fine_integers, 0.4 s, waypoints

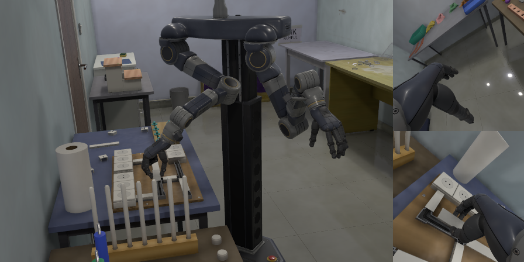R 462 -36 78, 0 0 -100, 71 -70 0, 23, tips 16 27 124, 24 65 126, 6 64 125, -10 43 56, -22 42 51. L 268 539 215, 0 0 -100, -50 -87 0, 96, tips 15 12 123, 21 -106 124, 4 -106 125, -13 -107 122, -28 -104 102. Base. Camera 1607 1015 772, -76 -56 -33, -58 81 -6
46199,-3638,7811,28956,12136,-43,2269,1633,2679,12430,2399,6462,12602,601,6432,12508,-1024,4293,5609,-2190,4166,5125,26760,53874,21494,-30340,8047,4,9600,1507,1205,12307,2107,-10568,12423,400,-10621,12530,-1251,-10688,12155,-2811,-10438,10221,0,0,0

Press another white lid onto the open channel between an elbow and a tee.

46010,-2758,6181,28993,12129,-62,801,1756,4498,11919,2293,5464,12245,633,5582,12202,-1059,4249,5570,-2151,4162,5119,26790,53829,21522,-30340,8049,5,9600,1507,1205,12307,2107,-10568,12423,400,-10621,12530,-1251,-10688,12155,-2812,-10438,10221,3,11,0
